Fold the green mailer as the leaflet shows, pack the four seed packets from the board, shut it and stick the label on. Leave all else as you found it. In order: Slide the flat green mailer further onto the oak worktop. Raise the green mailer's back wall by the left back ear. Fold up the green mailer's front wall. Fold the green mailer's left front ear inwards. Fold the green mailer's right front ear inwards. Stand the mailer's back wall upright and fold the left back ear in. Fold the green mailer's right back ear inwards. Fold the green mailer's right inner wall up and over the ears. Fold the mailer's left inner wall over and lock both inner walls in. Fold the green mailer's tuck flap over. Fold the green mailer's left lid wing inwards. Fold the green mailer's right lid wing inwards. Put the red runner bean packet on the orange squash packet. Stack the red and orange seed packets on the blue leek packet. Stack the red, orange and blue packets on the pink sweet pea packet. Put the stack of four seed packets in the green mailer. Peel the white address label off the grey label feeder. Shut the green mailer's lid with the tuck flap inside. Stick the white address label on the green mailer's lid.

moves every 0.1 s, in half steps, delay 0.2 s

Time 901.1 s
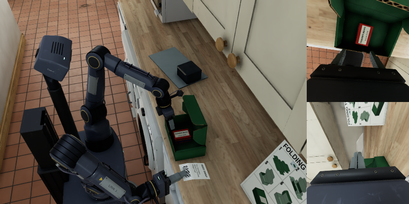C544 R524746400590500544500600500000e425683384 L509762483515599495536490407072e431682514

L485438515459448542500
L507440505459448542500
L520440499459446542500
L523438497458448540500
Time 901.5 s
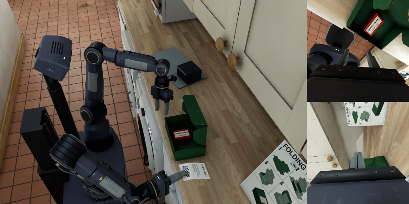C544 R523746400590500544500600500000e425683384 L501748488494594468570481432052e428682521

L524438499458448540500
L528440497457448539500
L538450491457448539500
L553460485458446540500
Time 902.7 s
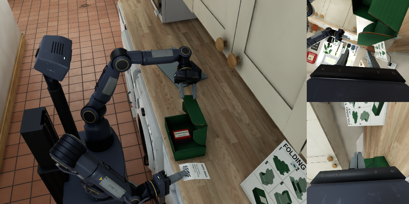C544 R524746400590500544500600500000e425683384 L536725486505541409594528518052e457695522

hold
hold
hold
hold
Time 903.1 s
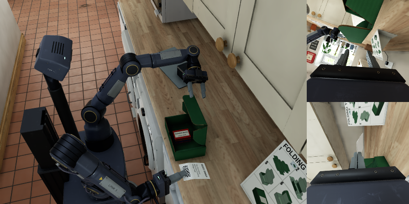C544 R523746400590500544500600500000e425683384 L544726488505541409595528518052e465701522

L490518498
L485536497
L482544496500502500500
L483546498
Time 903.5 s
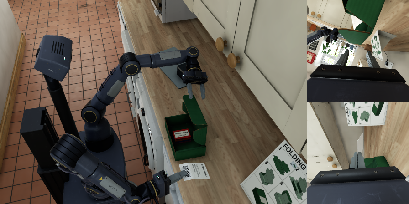C544 R524746400590500544500600500000e425683384 L543728487505541409594528518052e464700522

L483546498
L482544496501502497500
L469536494502502487500
L458528493504500478500
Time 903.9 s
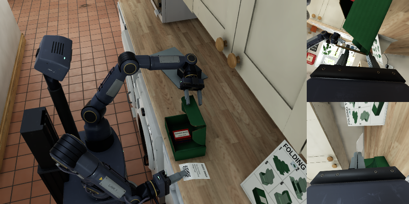C544 R524746400590500544500600500000e425683384 L540738486505540409595527517052e463699523

L449526493506500472500e449464498
L452530494507500474500
L457536496507500474497
L459542495505500475509
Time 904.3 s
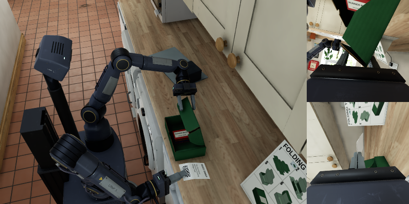C544 R523746400590500544500600500000e425683384 L532744485511541410598512517053e455694523

L461546495505502475500
L467548497506502477500
L471550497506500477500
L474552498506498477490
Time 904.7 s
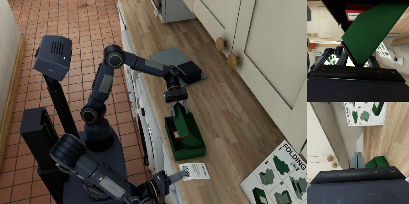C544 R523746400590500544500600500000e425683384 L524753483518541411598492516052e447689524

L478554498505498479500
L481554499504500486514
L486540499499500514500
L487528500495500546500
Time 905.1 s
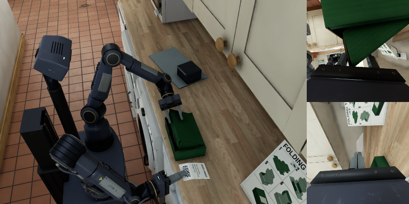C544 R523746400590500544500600500000e425683384 L519763483526540412595475516050e444689526

L486522499492500558505
L483520498492500554500
L483522498495500534500
L488522499498500517500e519510490
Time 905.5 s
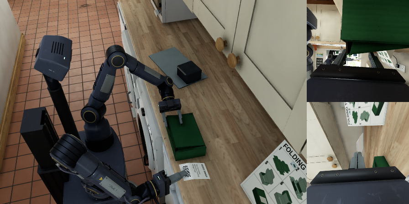C544 R524746400590500544500600500000e425683384 L516769482514542410599502517066e449691526

L493514499
hold
hold
hold
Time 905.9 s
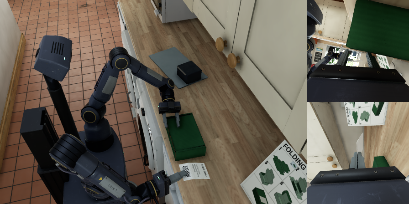C544 R523746400590500544500600500000e425683384 L514772482510541409598513517052e453693524

hold
R504496538
R513492577
R516490598500502500500
R514492599
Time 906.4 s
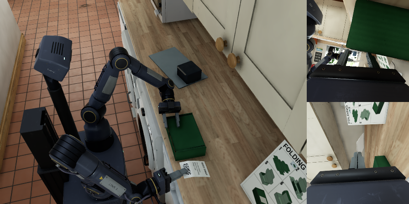C544 R524746405590500544500600500000e425683384 L514772482510541409598512517052e453693524

R508496597
R503498596
R496500595
R488504597
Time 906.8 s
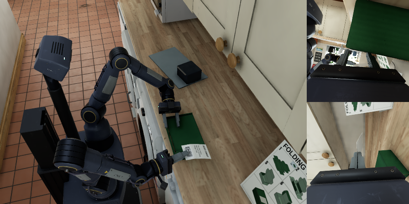C544 R527745425590500543500600500000e428684381 L514772482510541409598512517052e453693524

R483508597
R482508595
R484510594
R485514592 L494504501502500504460
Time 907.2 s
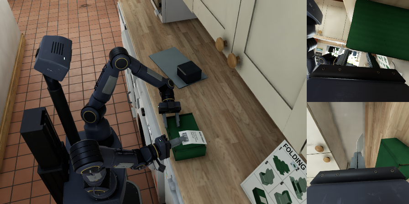C544 R525746445590500543500600500000e440685380 L514772482510541409598512517052e453693524

R482520593 L493494513502500504460
R480522587 L497484529506500503460
R486514555 L521470548529502503460
R494504519 L544464558556504502468
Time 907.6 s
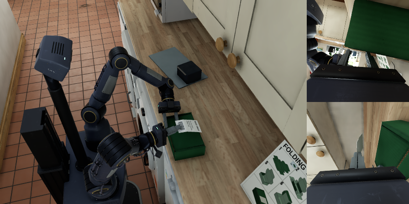C544 R522749465590500543500600500000e462688388 L514771484510541410598513517039e453693525

L550468548573504502500
R498502496 L544476536584504501500
R499528498 L539482527589506501500e499490412
R499558498 L535482524586504500500
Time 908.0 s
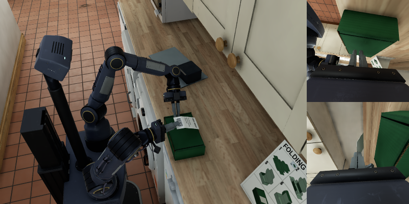C544 R521751470590500543500600500000e469690395 L522765494507573432598508519000e448690520

R500570500 L524486515556502500500
R498566501 L513492500
R496554502 L524498469504500500500
R497544499 L543502432
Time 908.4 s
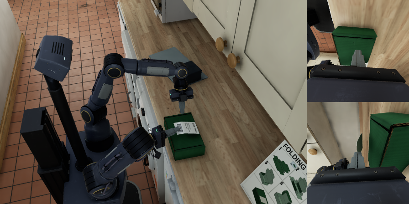C544 R521762469590500543500600500000e480696401 L528762498505596474598500518000e449689505

R499526498 L549508409
L538512410
L520510440
L507502478
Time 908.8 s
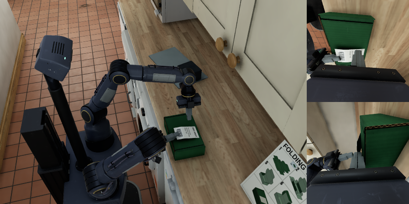C544 R521770469590500543500600500000e490704407 L537763485504597475598500518000e455693498

R496498502
L496498502
hold
hold
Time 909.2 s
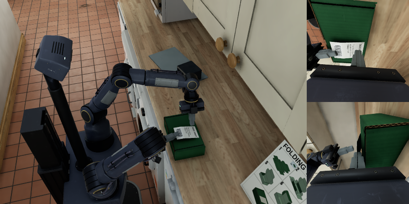C544 R521770469590500543500600500000e490704407 L539764480505597475598500518000e458695494

R496490500
R491484500
R489494501500498500500
R492510502500496500500
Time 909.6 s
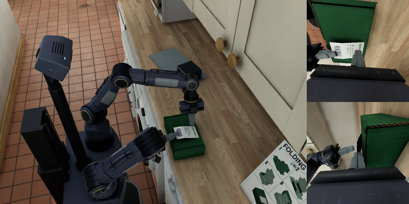C544 R521769469590500543500600500000e489704407 L538764479505597475598500518000e458695494

R496512500
hold
hold
hold
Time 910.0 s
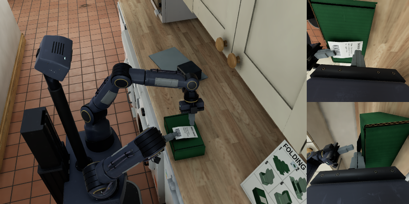C544 R520770469589500545500600500000e490704407 L539764479505597475598500518000e458695494

L498526483500498500500
L498550470
L496554475500498500500
L497540490
L498520501
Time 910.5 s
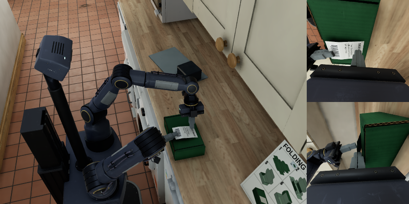C544 R520770469589500545500600500000e490704407 L538769476505597475598500519000e459696493

R496498502500500500514
R496498500500500500512
hold
hold
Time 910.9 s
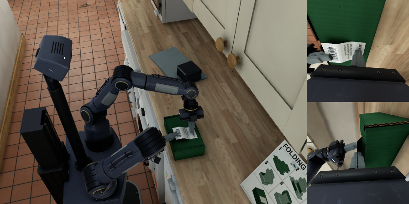C544 R520770469589501545499600500000e490704407 L538773475505597474598500520000e459696492

R498502501
R498498501
R495496498
R470496486
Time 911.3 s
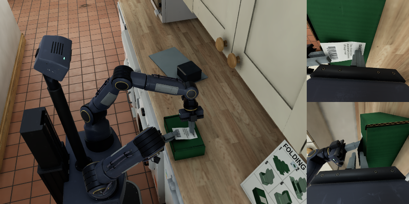C544 R520769469589500545500600500012e489704407 L538773475505596474598500520000e459696492

R447494472498500501500
R458486463493500513500e459468447
R484478461488500524500e407440388
R497472456485500531500e353426367
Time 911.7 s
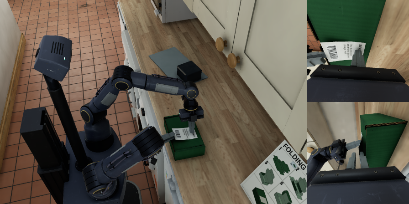C544 R514769466589501545499600500012e488703407 L538773475505596474598500520000e459697492

R500472453486500530500e316432387 L498502501500500500528
R507470444488500524500e290446423 L496484502
R512468437489498522500e277460468 L488468499
R513464430489498522500e290476509 L466470495
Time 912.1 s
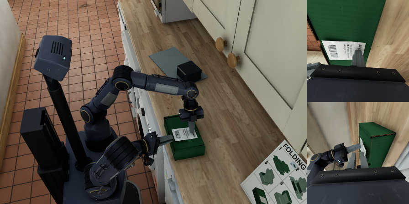C544 R513764457587522543480598491012e462690384 L538773475505597474598500520000e460696492

R512466428489498522500 L443484491
R506480452491500514500 L435492489
L441498491
L466512495
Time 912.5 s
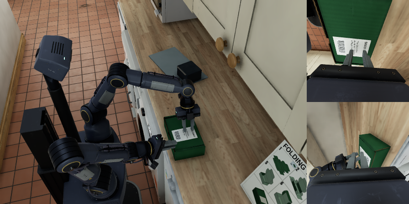C544 R516757443583538542466593483012e421684382 L532769474505596474598500520028e453692493

L486524499
L496530500
L498528501
L498516501
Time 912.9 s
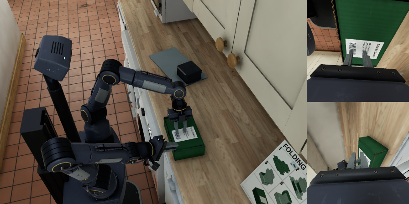C544 R517756441582541541464591482012e417685382 L524771472505596474598500520028e447689493

hold
L498508501501500502500
hold
hold
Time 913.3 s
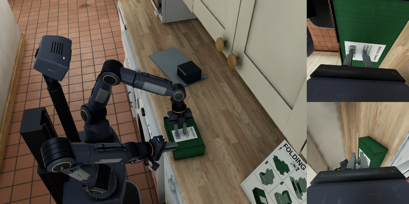C544 R516756441582541541464591482012e417685382 L524774472506596474598499520028e448689493

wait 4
L498482501501500502522e494500494
L494458506498498501500e485492501
L480450531488494495500
L463462563477486490500
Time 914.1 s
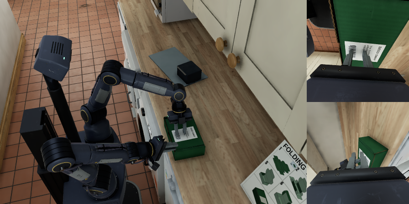C544 R517756441582541541464591481012e417685382 L524773473505597475598500520028e448689493

L451472583471482488500
L448476586471480488500
L450476585471480488500
L451476587470480486500
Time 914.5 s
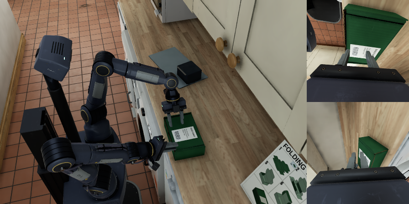C544 R516756441582541541464591481012e417685382 L518765483513592463596497528050e437683505

L451476587470482486500
L450476585471482488500
L451474587471482488500
L451474587471482488500
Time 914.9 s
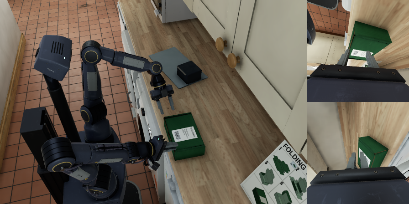C544 R516756441582541541464591481012e417685382 L508760501528580447591496542050e420682524

L451474587468480487500
L455478578471482488500
L471484552483488493500
hold
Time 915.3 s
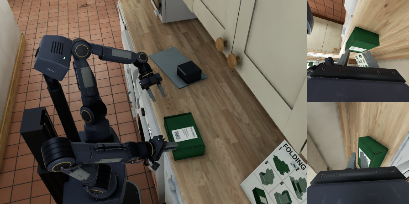C544 R516756441582541541464591481012e417685382 L498755519543564436583498555050e404685536

hold
hold
R499500498
hold
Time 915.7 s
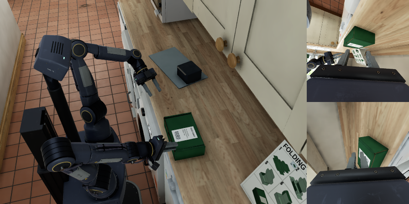C544 R516756441582541541464591481012e417685382 L494753526549557434580500560050e400686537

hold
L499500498
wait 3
R501494488500496500538
R502490478500490500500
R503490471500488500500
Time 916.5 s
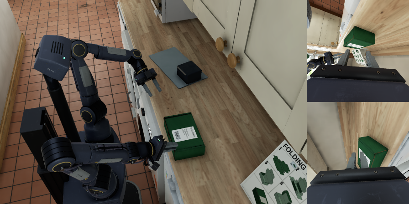C544 R516756441582541541464591481012e417685382 L494753526548558434580500559050e401686537

R503492471500488500500
R504492469500490500500
R502490470500490500500
R504490469500488500500
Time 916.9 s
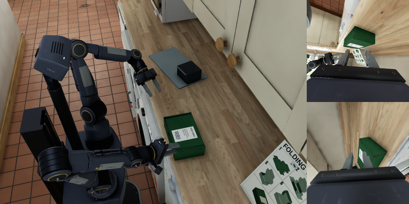C544 R517754436578540547466591479035e416688373 L494753526548558434580500559050e401686537

R505490466500488500500
R505492463500486500500
R505492463500486500500
R505492463500486500500
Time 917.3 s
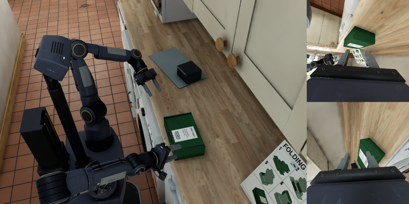C544 R518752430574540554468592476050e416699356 L494753526548558434580500559050e401686537

R504492469498488501500
R501494481498490501500
hold
R498498501500500500500
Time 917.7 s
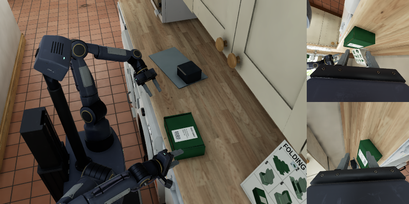C544 R519751422568540561470592473050e418717339 L494753526548558434580500559050e401686537

hold
hold
hold
hold
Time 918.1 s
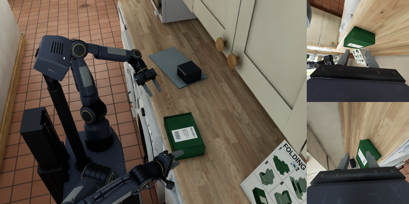C544 R520751422567541562470591472050e419719337 L494753526548558434580500559050e401686537

hold
hold
hold
hold
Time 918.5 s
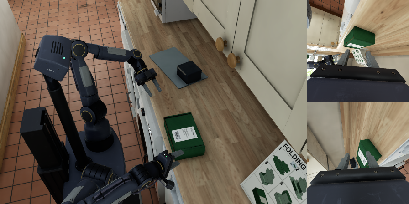C544 R520751422567541562470591472050e419719337 L494753526548558434580500559050e401686537

hold
hold
hold
hold
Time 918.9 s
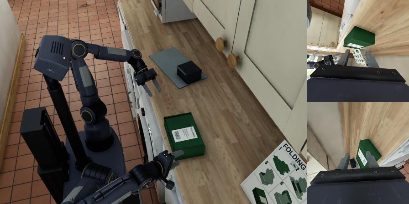C544 R520751422567541562470591472050e419719337 L494753526548558434580500559050e401686537

done
